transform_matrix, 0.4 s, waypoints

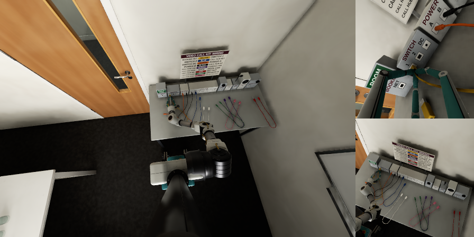R 728 -15 42, 97 0 -24, -24 0 -97, 2, tips 0 -6 197, 6 5 198, -5 6 198. Base. Camera 29 -13 1203, 36 -4 -93, -13 -99 0
matrix: -0.002 -0.245 0.970 0.728 -1.000 -0.003 -0.003 -0.015 0.003 -0.970 -0.245 0.042; gripper: 0.002; thumb: 0.000 -0.006 0.197; index: 0.006 0.005 0.198; middle: -0.005 0.006 0.198
base: 0.000 0.000 0.000

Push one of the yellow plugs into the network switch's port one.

matrix: -0.004 -0.241 0.970 0.723 -1.000 -0.001 -0.005 -0.017 0.002 -0.970 -0.241 0.047; gripper: 0.029; thumb: 0.000 -0.022 0.200; index: 0.020 0.011 0.200; middle: -0.020 0.010 0.200
